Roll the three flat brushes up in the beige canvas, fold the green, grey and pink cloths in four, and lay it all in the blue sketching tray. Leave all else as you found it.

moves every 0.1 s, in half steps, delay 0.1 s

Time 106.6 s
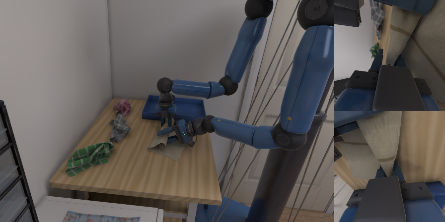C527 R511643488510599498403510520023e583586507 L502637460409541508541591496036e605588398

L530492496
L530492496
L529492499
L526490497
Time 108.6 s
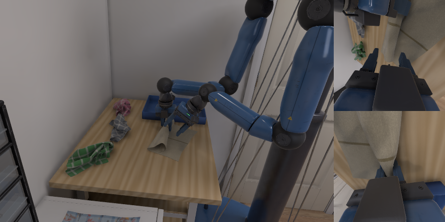C527 R511643488510599498403510520023e583586507 L513625460445583508582555488060e603588400

L486496502495502474500
L485496500495502474503
L485498500495502474500
L486498502496502476500
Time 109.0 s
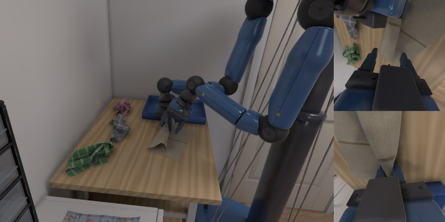C527 R511643488510599498403510520023e583586507 L510624460463593505591538485066e593588408

L488500501496500476500
L490502501495500474500
L490504501495500472500
L488504501495500472500
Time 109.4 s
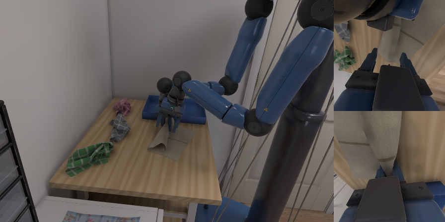C527 R511643488510599498403510520023e583586507 L508624460481598503597519483066e583586415

L488504501495502472500
L490504501495502474500
L490504503496500478500
L492502502497500480500
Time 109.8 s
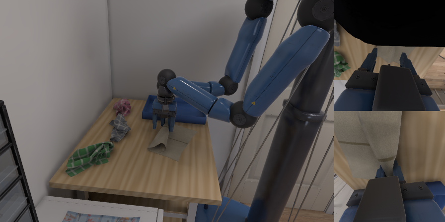C527 R511643488510599498403510520023e583586507 L505626460502600499598498482066e571582420

L496500499496500486500
L498500499498500492500
L498500501
hold
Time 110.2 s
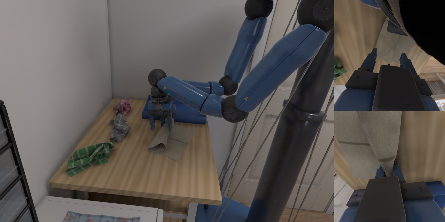C527 R511643488510599498403510520023e583586507 L504626460513599497598487482066e565578423

L500500500500500500500
hold
hold
R500498500499500504500 L500496500
